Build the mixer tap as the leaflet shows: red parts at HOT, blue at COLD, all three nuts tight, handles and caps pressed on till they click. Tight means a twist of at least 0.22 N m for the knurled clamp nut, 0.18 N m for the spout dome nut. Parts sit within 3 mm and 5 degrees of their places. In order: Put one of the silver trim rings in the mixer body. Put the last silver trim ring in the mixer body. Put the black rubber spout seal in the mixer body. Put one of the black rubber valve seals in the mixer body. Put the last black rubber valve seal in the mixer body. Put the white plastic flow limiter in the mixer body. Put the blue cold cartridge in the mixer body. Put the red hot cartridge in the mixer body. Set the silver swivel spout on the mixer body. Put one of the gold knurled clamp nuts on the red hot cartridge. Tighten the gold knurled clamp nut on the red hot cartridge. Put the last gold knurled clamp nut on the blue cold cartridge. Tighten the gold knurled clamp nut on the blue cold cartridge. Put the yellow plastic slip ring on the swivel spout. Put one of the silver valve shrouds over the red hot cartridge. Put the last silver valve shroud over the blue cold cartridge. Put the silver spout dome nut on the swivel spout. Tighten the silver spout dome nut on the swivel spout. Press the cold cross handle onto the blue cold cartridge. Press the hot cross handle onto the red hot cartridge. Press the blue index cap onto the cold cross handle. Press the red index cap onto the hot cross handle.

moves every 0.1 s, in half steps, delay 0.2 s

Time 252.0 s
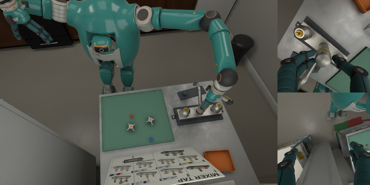C560 R379621393500600501599500488126t500425646i512574647m488574647e323592432 L586684340500600502437501422041t500530645i512471646m488472646e581616413

L500500500502386500500
L500500500500386500500e498492498
L500500500500386498500
L500498500500386500500
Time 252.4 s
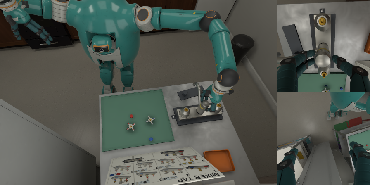C560 R379621393500600501599500488126t500425646i512574647m488574647e323592432 L587684340500600502506502400041t500530645i512471646m488471646e581617413

L500502502502386500500
L502500500502388500500
L502500500500388500500
L500500502500386500500
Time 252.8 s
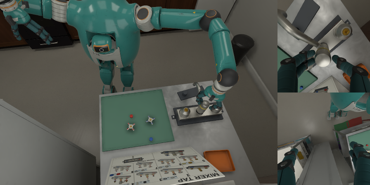C560 R379621393500600501599500488126t500425646i512574647m488574647e323592432 L587684340500600502579501438041t500530645i512471646m488471646e581616413

L500500502500392500500
L500500502502432500500
hold
L500500500500496500500
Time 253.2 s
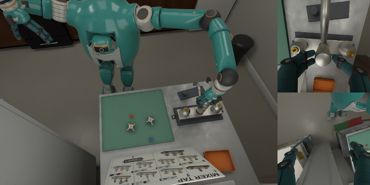C560 R379621393500600501599500488126t500425646i512574647m488574647e323592432 L587684340500600501598500522041t500530645i512471646m488471646e581616413

hold
L500500500
L500500500500502500500t500496500i500504500m500504500
L500500500500506500500t500489500i500511500m500511500
L500500500500514500500t500493498i500506499m500505499
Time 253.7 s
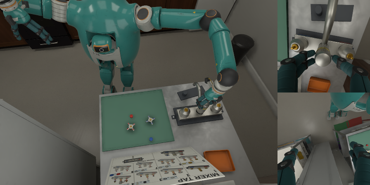C560 R379621393500600501599500488126t500425646i512574647m488574647e323592432 L587684340500600502596499526041t500530645i512471646m488471646e581616413

L500500500500532500500t500483494i500513496m500513496
L500500500500552500500t500473487i500521492m500520492
L500500498500576500500t500471486i500523491m500522491
L500498498500596500500t500470486i500525491m500524491
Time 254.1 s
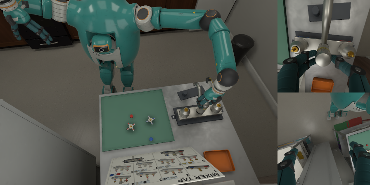C560 R379621393500600501599500488126t500425646i512574647m488574647e323592432 L587684340500600502599500514032t500525645i512475647m488476646e581616413

L500498500498606500500t500471487m500523492e498492498
L500498500498608500500
L500498500498608500500
L500498500500606500500
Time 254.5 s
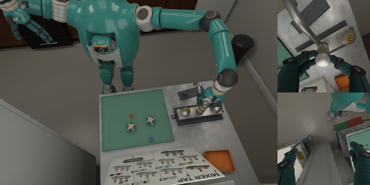C560 R379621393500600501599500488126t500425646i512574647m488574647e323592432 L587684340500600502587501451030t500523644i512476646m488477646e581616413

L502498500500608500500
L502498500498608500500
L502498500498608500500
L502498500498608500500
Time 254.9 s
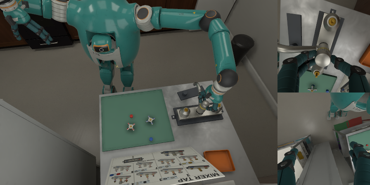C560 R379621393500600501599500488126t500425646i512574647m488574647e323592433 L586684340500600502535502406030t500523644i512475646m488476646e581616413

L502498500498608500500
L504498501498608500500
L504498499498610500500
L504498499498608500500
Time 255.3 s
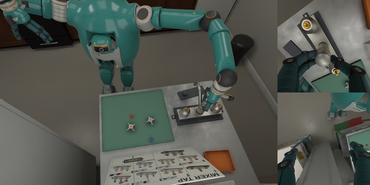C560 R379621393500600501599500488126t500425646i512574647m488574647e323592433 L586684340500600502449502414030t500523644i512476646m488476646e581616413

L502498498498608502500
L502498498498600502500
L503498496498564500500
L503498496498524500500
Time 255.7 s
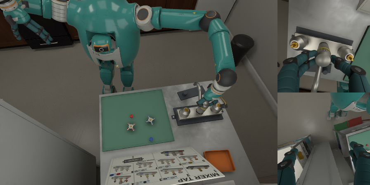C560 R379621393500600501599500488126t500425646i512574647m488574647e323592433 L586684341500600502405501468030t500524644i512476646m488477646e581617413

hold
hold
L503498496500514500500
L503498496500530500500
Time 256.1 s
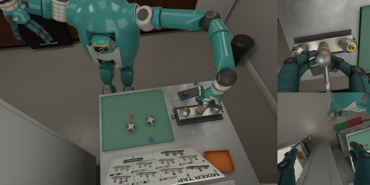C560 R379621393500600501599500488126t500425646i512574647m488574647e323592433 L586684341500600502400500506030t500524644i512476646m488477646e582617414

L503498496500536500500e498496498
L501498496498534502500
L501498496498522502500
hold
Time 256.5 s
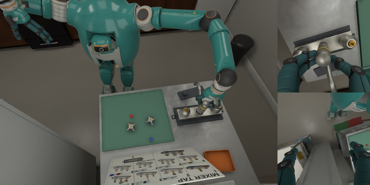C560 R379621393500600501599500488126t500425646i512574647m488574647e323592432 L586684341501600502403500523030t500524645i512476646m488477646e581617413

hold
hold
L501498496500512500500
L501498496500522500500
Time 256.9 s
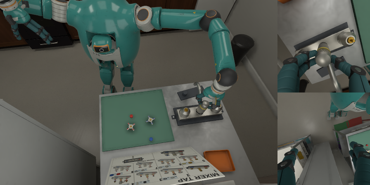C560 R379621393500600501599500488126t500425646i512574647m488574647e323592432 L586684341500600502405500532030t500524645i512476646m488477646e582616414

L501498496500516500500
hold
hold
L500500500500500500500
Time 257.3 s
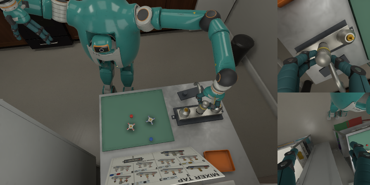C560 R379621393500600501599500488126t500425646i512574647m488574647e323592432 L586684341500600502409499540030t500524645i512476646m488477646e581616413

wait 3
Lt500481494i500515496m500514496
Lt500497499i500503499m500503499
Lt500501500i500499500m500499500
Lt500502500i500498500m500497500
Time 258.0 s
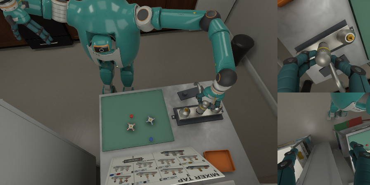C560 R379621393500600501599500488126t500425646i512574647m488574647e323592432 L586684341501600502408500540030t500524645i512476646m488477646e581616414

Lt500503500i500497500m500497500
Lt500504500i500495500m500495500
Lt500505500m500495500
hold
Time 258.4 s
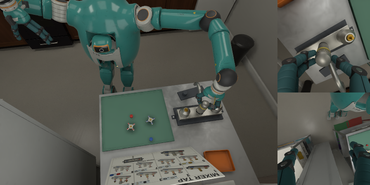C560 R379621393500600501599500488126t500425646i512574647m488574647e323592432 L586684341501600502409499540037t500528645i512473646m488474646e581616413

hold
hold
L500492500
L498470498498502500500
L487452494
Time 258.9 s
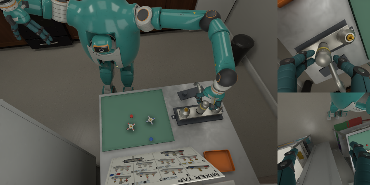C560 R379621393500600501599500488126t500425646i512574647m488574647e323592432 L586684341500600502409499541045t500532645i512469646m488469646e581616413

L461450492
L433466488
L414496483
L406522482502498502500
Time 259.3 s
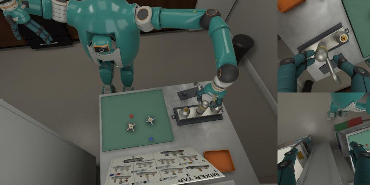C560 R379621393500600501599500488126t500425646i512574647m488574647e323592432 L582676340501600501409500541045t500532645i512469646m488469646e581615414

L406536482
L408540482
L407540484
L407540484500498500500
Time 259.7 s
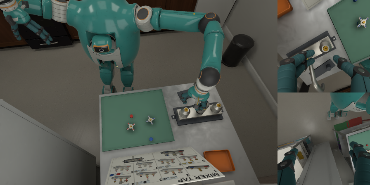C560 R379621393500600501599500488126t500425646i512574647m488574647e323592432 L563679336500600502409499541045t500532645i512469646m488469646e579617408

L408540482e476520454
L408542482e471520451
L408540482
L410538483
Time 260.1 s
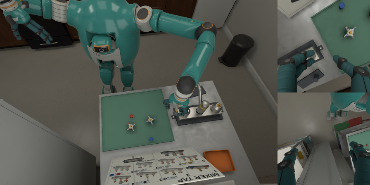C560 R379621393500600501599500488126t500425646i512574647m488574647e323592432 L543688332500600502408500540045t500532645i512469646m488469646e575622398

L415542486500498500500
L427538485
L449534490
L473526494
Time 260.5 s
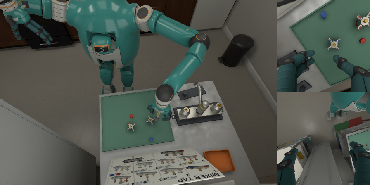C560 R379621393500600501599500488126t500425646i512574647m488574647e323592432 L524697329501600502408500539045t500532645i512469646m488469646e567628388

L488514498
hold
hold
hold
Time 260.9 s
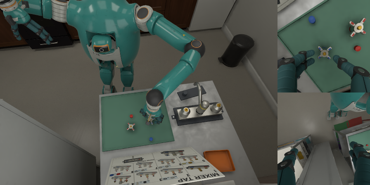C560 R379621393500600501599500488126t500425646i512574647m488574647e323592432 L516702327501600502408500539045t500532645i512469646m488469646e563632383

hold
L502500500
hold
L502500500
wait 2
L500514500
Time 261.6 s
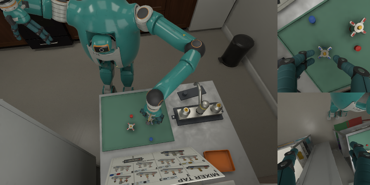C560 R379621393500600501599500488126t500425646i512574647m488574647e323592432 L517702327500600502408500539045t500532645i512469646m488469646e563632383

L500526500498502500500
L502532502
L500528500
L500522500
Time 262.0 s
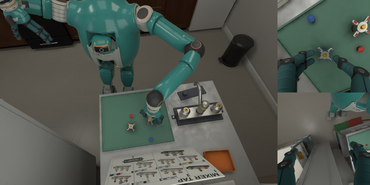C560 R379621393500600501599500488126t500425646i512574647m488574647e323592432 L517706327501600501408500540045t500532645i512469646m488469646e563633383

L500516500
hold
hold
hold
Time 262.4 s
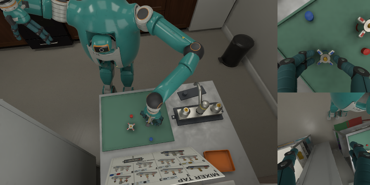C560 R379621393500600501599500488126t500425646i512574647m488574647e323592432 L517710328501600501408500540045t500532645i512469646m488469646e563635383

Lt500492500i500508500m500508500
Lt500489500i500512500m500511500
Lt500489500i500512500m500511500
Lt500495500i500503500m500504500
Lt500497499i500502499m500502499
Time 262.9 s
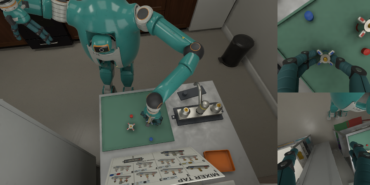C560 R379621393500600501599500488126t500425646i512574647m488574647e323592432 L517710328501600501408500540031t500525645i512477647m488476646e563635383

Lt500491496i500506497m500506497
Lt500487494i500510496m500509496
Lt500488495i500509497m500509497
L500496500t500486495i500511497m500511497
L500488500t500486496
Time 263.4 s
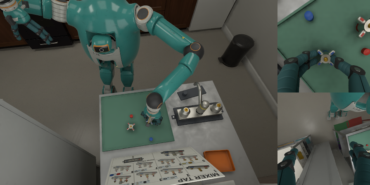C560 R379621393500600501599500488126t500425646i512574647m488574647e323592432 L517710327501600501408500540028t500523645i512478646m488477646e563635383

L508476501500502500500
L526464504500504500500
L549454509500506500500
L573450515500510500500
